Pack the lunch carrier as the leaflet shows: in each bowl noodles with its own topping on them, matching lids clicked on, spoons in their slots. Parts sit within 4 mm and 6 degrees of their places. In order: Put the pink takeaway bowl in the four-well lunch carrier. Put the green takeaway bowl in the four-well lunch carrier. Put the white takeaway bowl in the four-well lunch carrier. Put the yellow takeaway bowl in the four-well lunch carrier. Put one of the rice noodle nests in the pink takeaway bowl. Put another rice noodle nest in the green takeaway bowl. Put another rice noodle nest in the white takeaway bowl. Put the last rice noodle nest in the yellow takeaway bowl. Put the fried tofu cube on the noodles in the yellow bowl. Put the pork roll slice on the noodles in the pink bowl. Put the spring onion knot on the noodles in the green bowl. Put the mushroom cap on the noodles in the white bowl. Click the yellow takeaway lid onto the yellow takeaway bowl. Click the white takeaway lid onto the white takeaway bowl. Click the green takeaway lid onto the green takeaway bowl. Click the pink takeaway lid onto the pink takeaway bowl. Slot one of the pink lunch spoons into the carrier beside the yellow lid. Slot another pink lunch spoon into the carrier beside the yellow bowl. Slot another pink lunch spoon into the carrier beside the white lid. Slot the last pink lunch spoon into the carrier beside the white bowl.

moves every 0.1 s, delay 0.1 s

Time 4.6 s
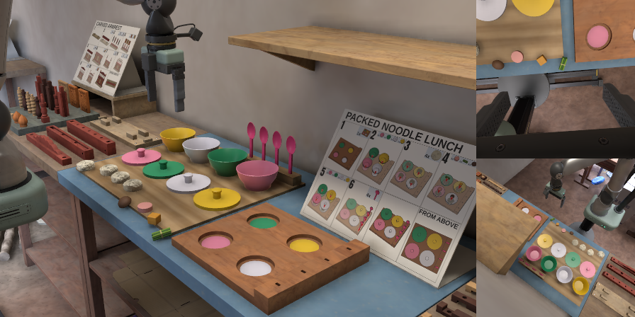C522 R455583551500600500562500422110e369499560

hold
B500497500
B500488500
B500477500
B500466500
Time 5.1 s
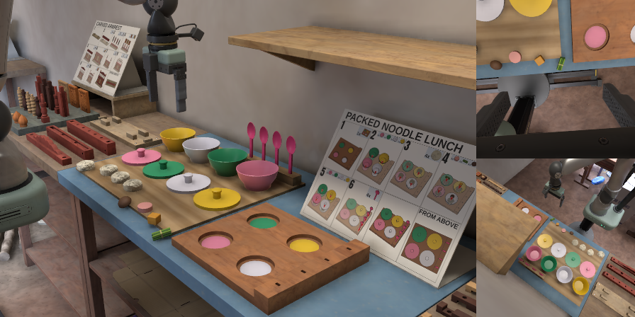C522 R459583546500600500562500422110e372499556

B500456499
B500448499
B500442500
B500438500
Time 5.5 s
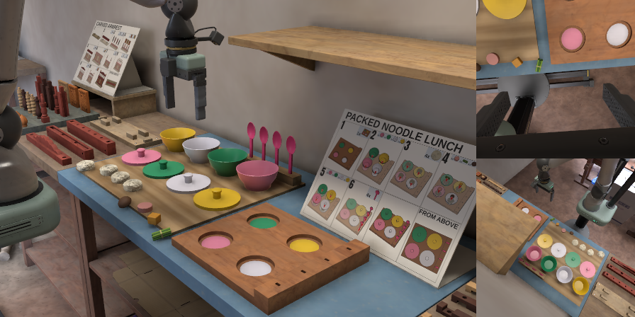C522 R472583530500600500562500421110e385499538

B500436499
B500436499
B501438500
B501443500
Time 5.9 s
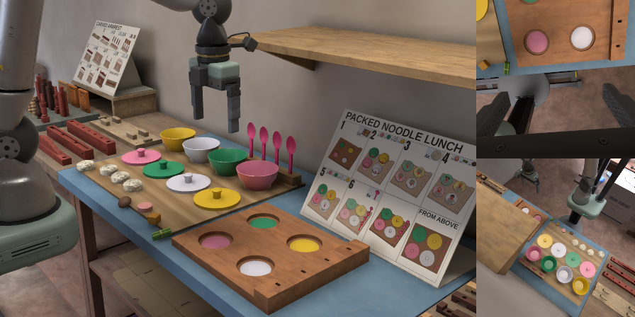C522 R490583507500600500562500421110e403499516

B500449499
B500457499
B500466500
B500476500
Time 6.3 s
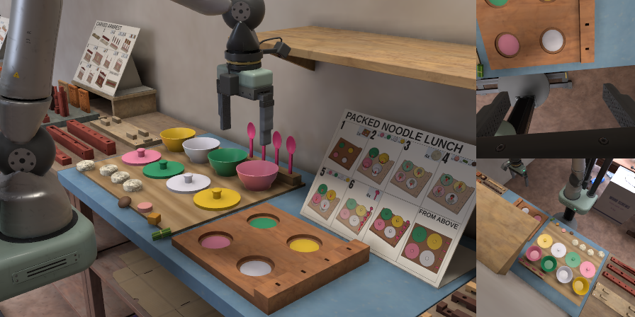C522 R502584492500600500562500421110e416499501

B500488500
hold
hold
hold
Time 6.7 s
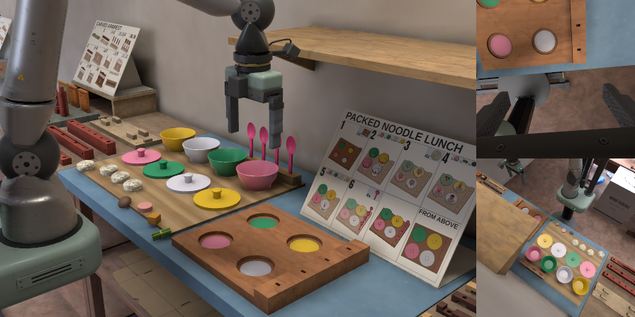C522 R504583490500600500562500421110e417499499

hold
hold
R497500511
R494501524
R492501538499498500500
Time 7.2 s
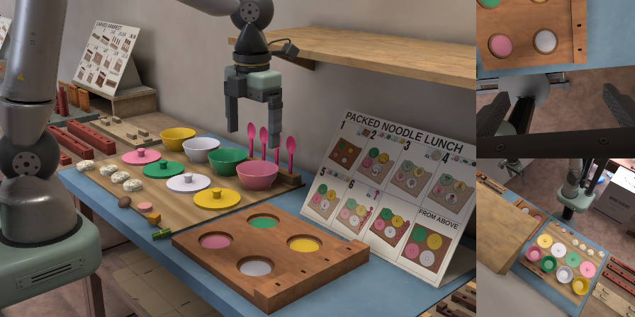C522 R502584495500600500562500421110e416499499

R490501547499497499460
R488502553499495499460
R487502553498494498460
R488502552498492498460
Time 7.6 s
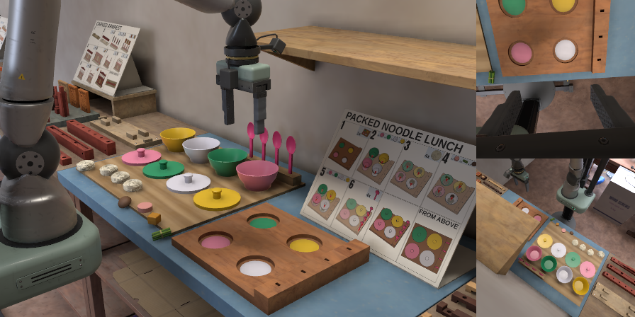C522 R498584514502600498566497425069e412498501

R487502552498491498465
R487504552498491498500
R487505553498491498500
R487505552498491497500
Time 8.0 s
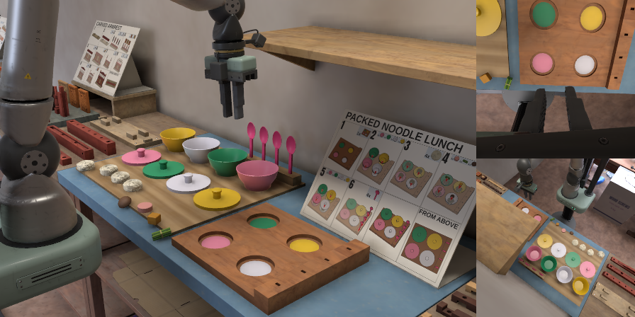C522 R493586537505600495575492435022e412498506

R486506552499491497500
R485508551499491497500
R485510551498492497500
R485513551498492497500
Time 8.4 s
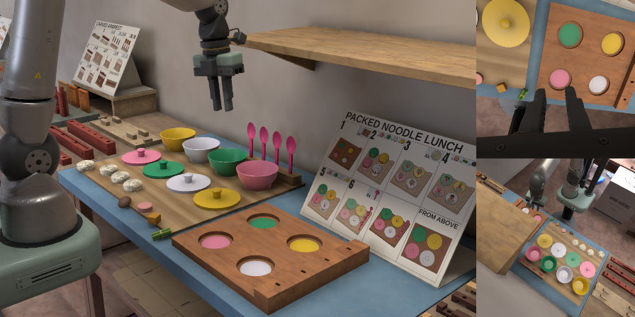C522 R486589560511599493583487446022e414500513

R485517550499491497500
R486521548499491497500
R489525546499491497500
R495531543499491497500
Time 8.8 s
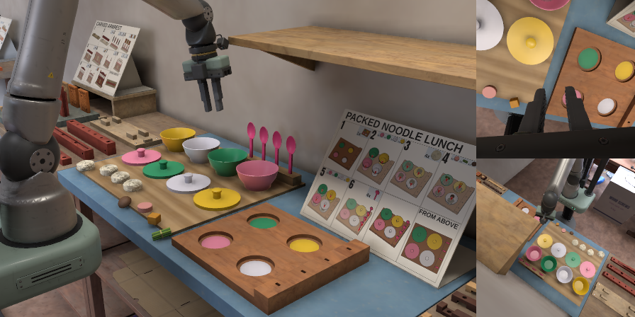C522 R480597582516598492589482458022e419504524

R500537538499491497500
R505542533499491497500
R510545528500491497500
R516546524500492497500
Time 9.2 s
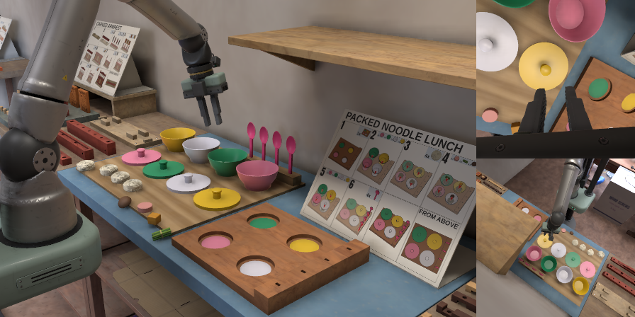C522 R482617600522597493593477472022e426513539

R520546522500493497500
R523544521500495498500
R523540519500496498500
R518532516
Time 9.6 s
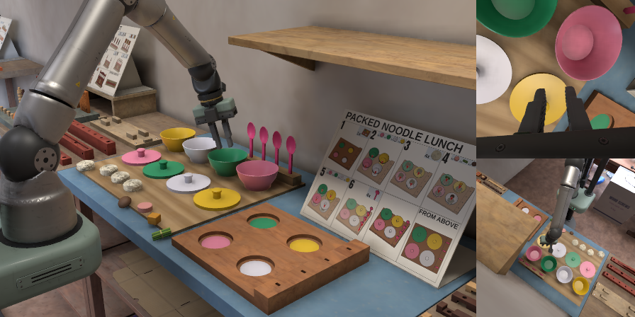C522 R490634608525597494594474480022e435526552

R511521513
R505510507
R502503502
hold
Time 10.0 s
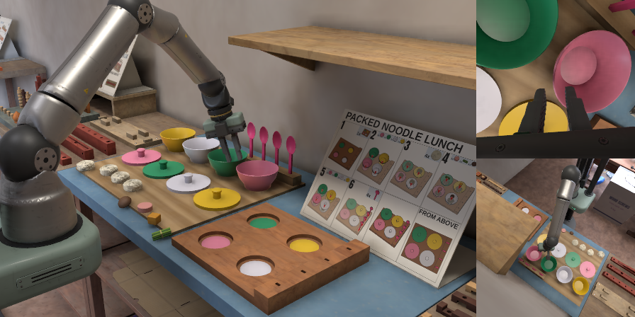C522 R493642613526596494594473481022e438531556

hold
R503511501
R506521502501500500500
R507524501
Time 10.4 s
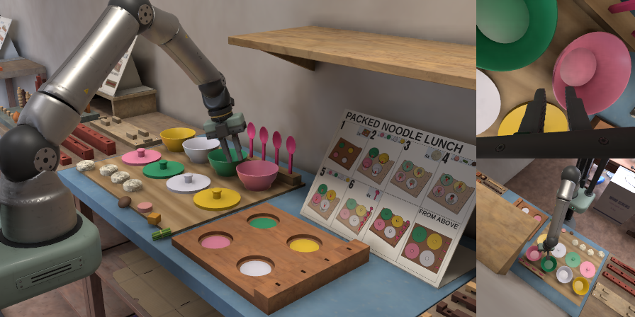C522 R494645613527596495594473481022e439534557

R506519499
R503512499
hold
hold
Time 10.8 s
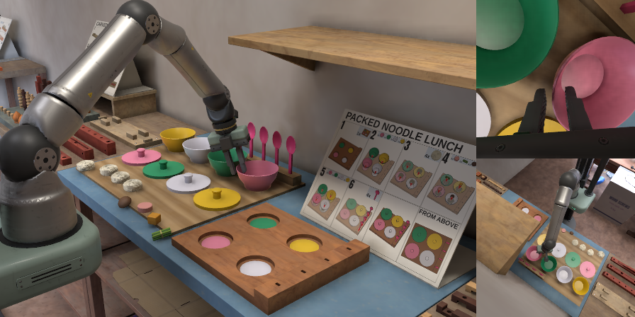C522 R496652613526596495594473481022e441538559

R500500500500500500478
hold
hold
R500500500
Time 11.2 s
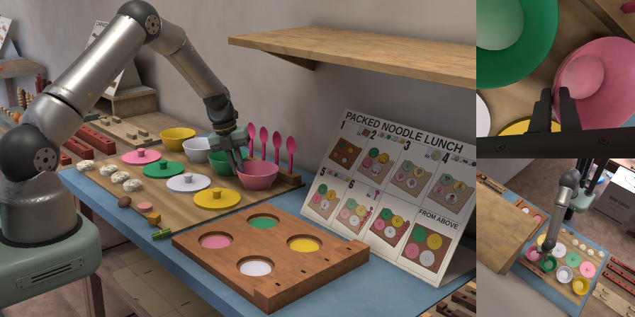C522 R497652613527596495594473481002e441538559

hold
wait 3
R499501501
hold
hold
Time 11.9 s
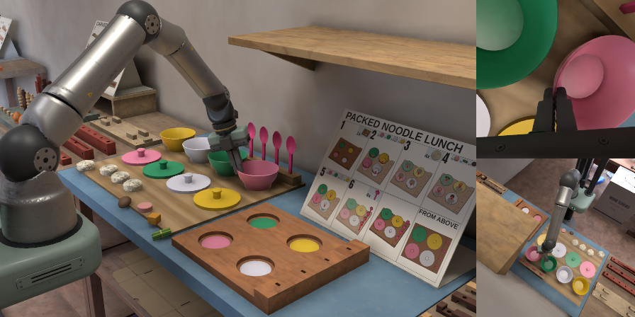C522 R496652613527596495594472481002e441538559

hold
R499489498
R497478492500501501500
R493475477500504500500
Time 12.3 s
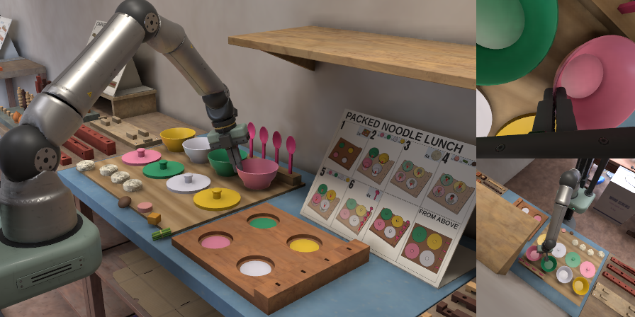C522 R495646611526596495594473479002e440534557

R488479462500507500500
R484484452500512500500
R483490447499516500500
R483494446499517500500
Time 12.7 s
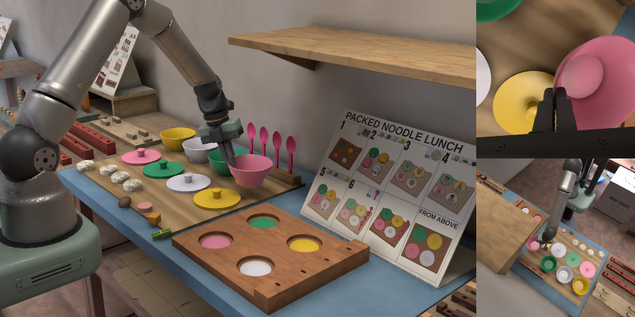C522 R489640592525596491589473464002e433521547

R484496445499518500500
R484497445499518500500
R484498445499518500500
R485499445500518500500
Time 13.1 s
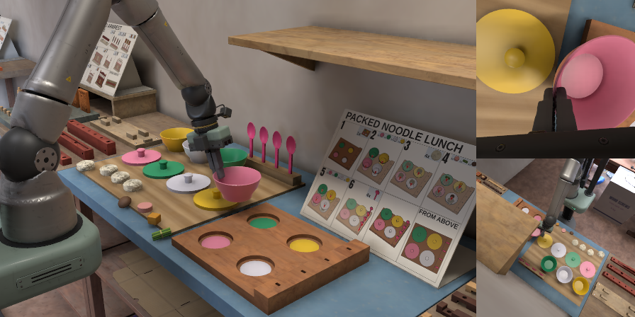C522 R482639568522596484576473442002e426513539

R486501446500517500500
R486506447499514500500
R487512452499511500500
R491516465499507500500
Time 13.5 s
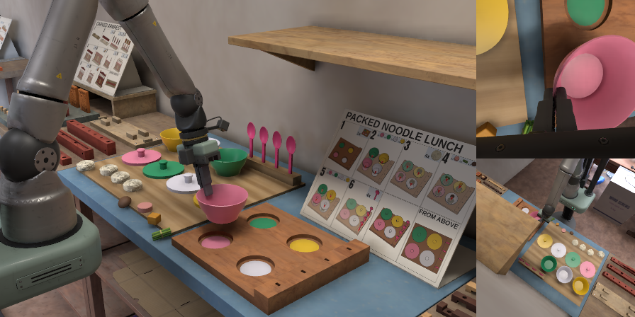C522 R476642545518596480562473426002e424509532

R495516480
R497510491
R499503497500500500500
hold
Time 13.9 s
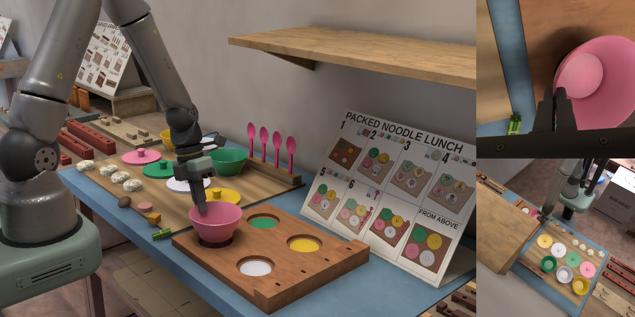C522 R474646539518596479560472425002e425510534

hold
hold
R499510500499500499500
R499519499
R499515500
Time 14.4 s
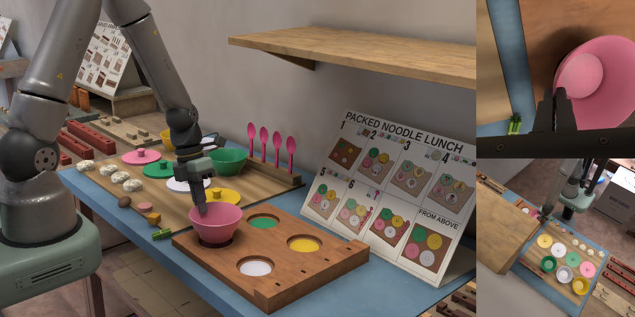C522 R474649539518596478560471425002e427513538

R499505499500500500516
R500501500
hold
R500500500
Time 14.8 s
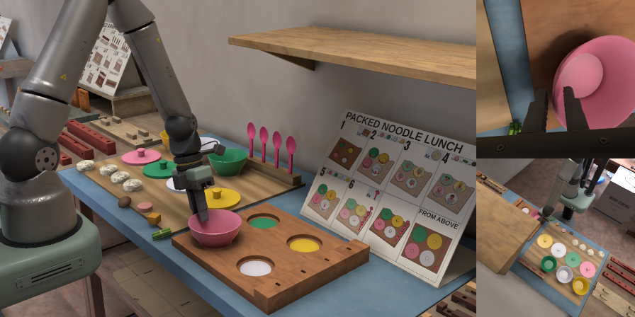C522 R474652539518596478560471425018e428513539

hold
hold
R498490502
R496479506
R494472514
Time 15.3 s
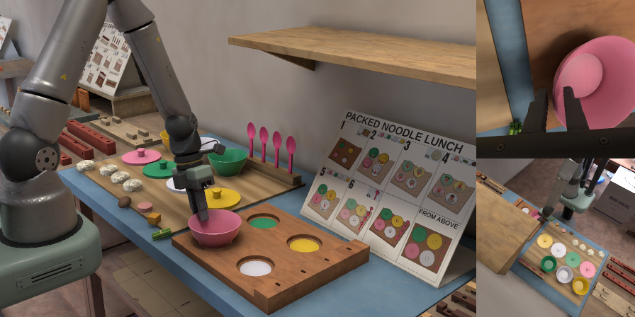C522 R473649540518596478560471425018e425511536

R494472524500498500504
R495478537500495500500
R497486547500493500500
R498492552500490500500
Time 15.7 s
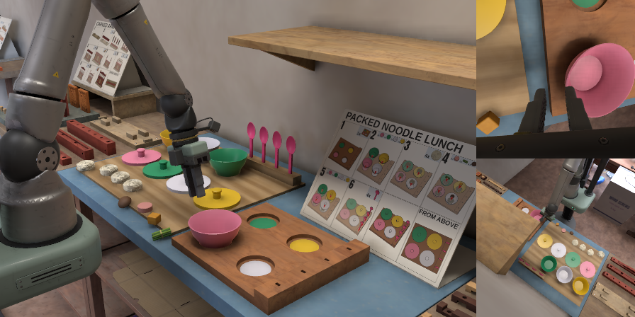C522 R471637556520596479564471429022e419508534

R498495552500488500500
R499497552500488501500
R499498553500488501500
R499498553501487500500
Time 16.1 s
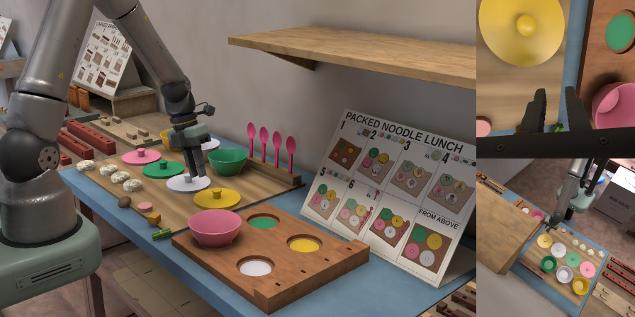C522 R470636576522596482575472440022e420512542

R499499553501487500500
R499499552500488500500
R499499552500488500500
R499499552501487501500
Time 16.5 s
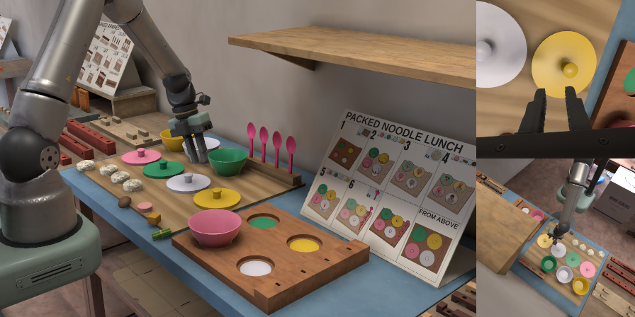C522 R470635600525596487585472456022e421519551

R500500553501487501500
R500501553500488500500
R500503552500489500500
R501508550501491500500
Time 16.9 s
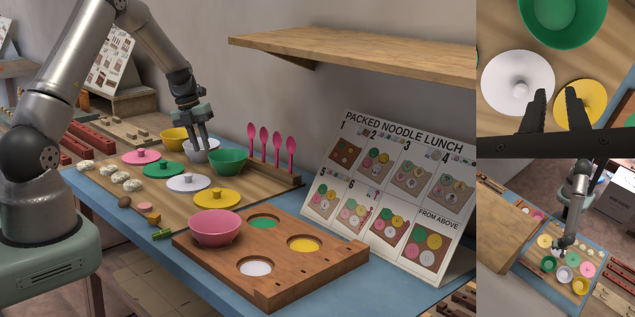C522 R470635623526596491592473473022e424529561

R503512545501493500500
R504515532
R504514519
R502508509501499500500
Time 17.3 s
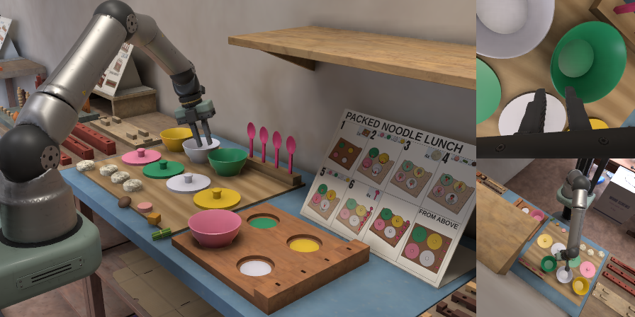C522 R471641640526596494594473480022e427541570

R501503503
hold
hold
R503511500
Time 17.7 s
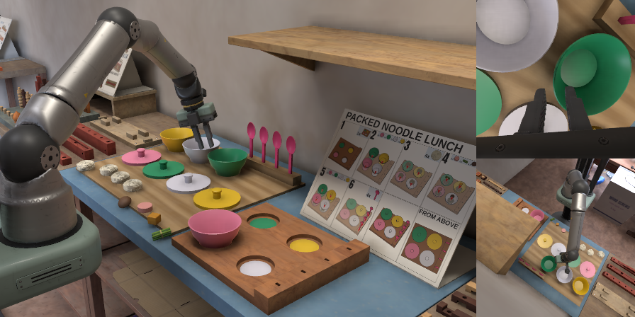C522 R471642641526596495595473481022e427542570

R506521500
R507523499
R505518499
R503511499
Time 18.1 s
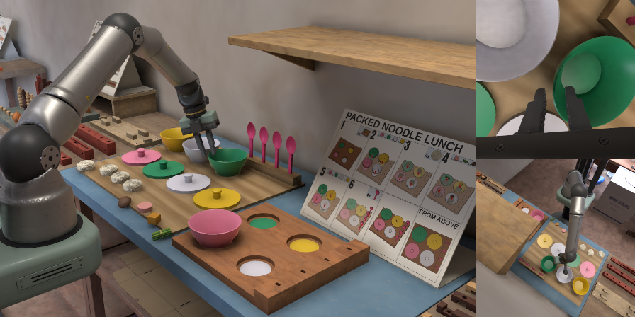C522 R474650641526596495595473481022e429547573

hold
R500500500
R500500500500501500478
hold
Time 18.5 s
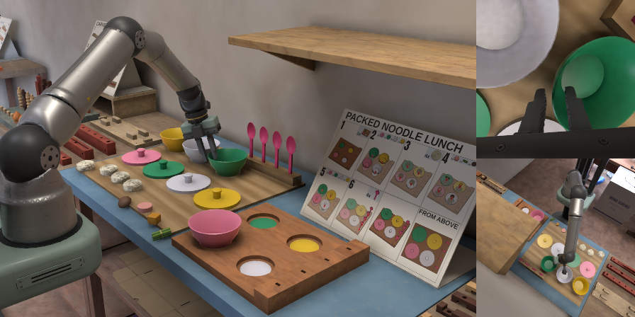C522 R474652641526596495594473481022e429548573

hold
hold
hold
hold
R500490499
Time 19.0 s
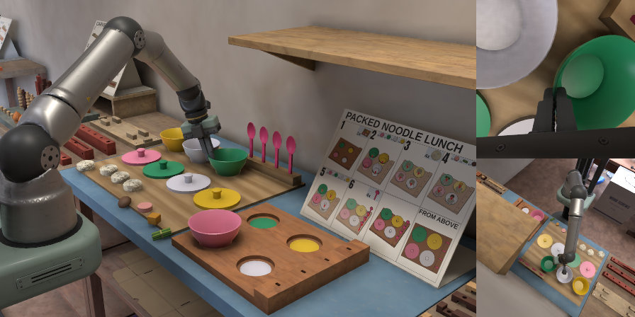C522 R474652641527596495594473480002e429548573

R502480494
R507476479500503500500
R511478465500506500500
R514484456500509500500
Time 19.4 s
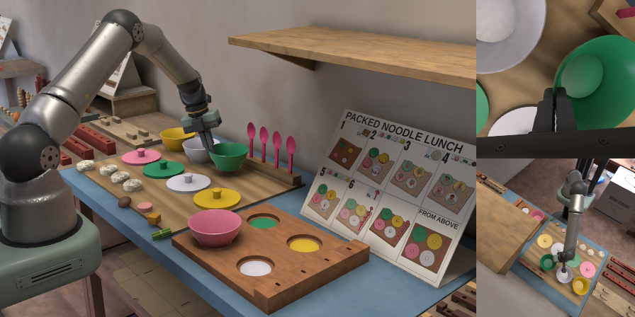C522 R476644635526596494594473477002e429538567

R517490451499513500500
R518494450499515500500
R519495449499516500500
R519496450500515500500
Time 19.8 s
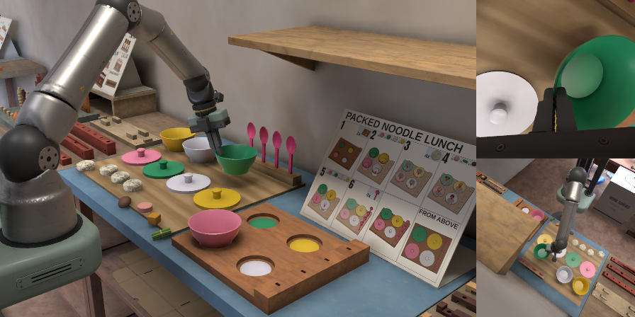C522 R484640613524596489587473459002e431528557

R519497450500515500500
R519498450499515500500
R520498451499515500500
R520499450500515499500
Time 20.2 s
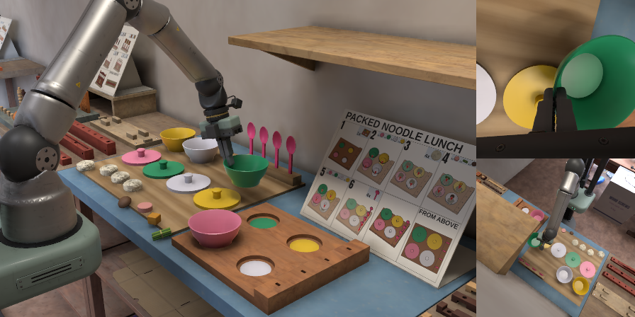C522 R492639591521596483576473440002e434523549

R519502451500514500500
R518508453500512500500
R516513457499509500500
R511515469
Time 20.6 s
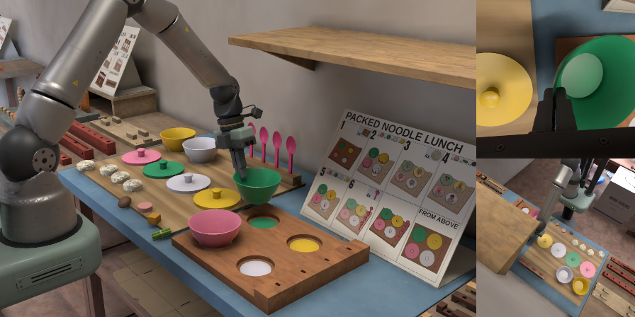C522 R500641569518596480562473426002e438521543

R507516482500501500500
R503510492
hold
hold
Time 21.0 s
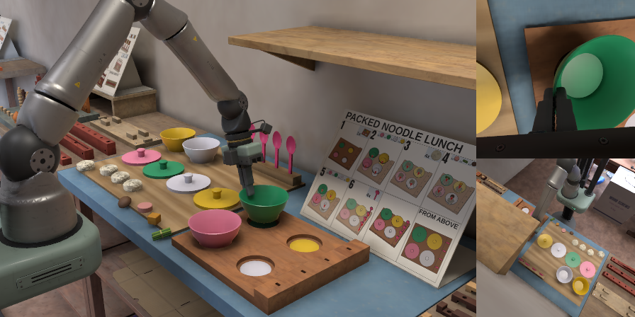C522 R503646562517596479560473425002e441523543

hold
R500510500499501499500
R499519500498501498500
R499515500
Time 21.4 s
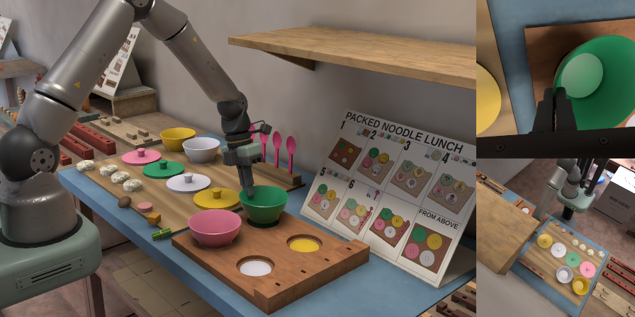C522 R503649562518596478559472425002e441525546

R500505500500499500516
R500501500
R500501500500500500500
hold
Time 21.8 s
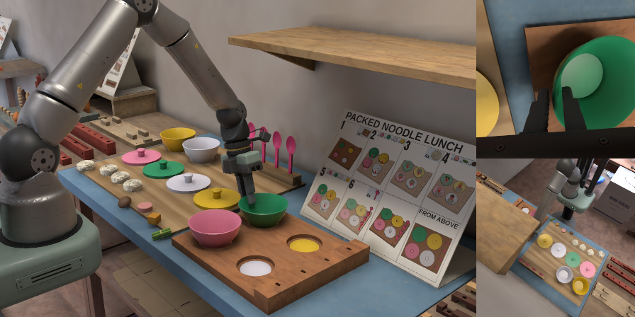C522 R503652562518596478560471425018e442526546

hold
hold
R498489503
R495479506
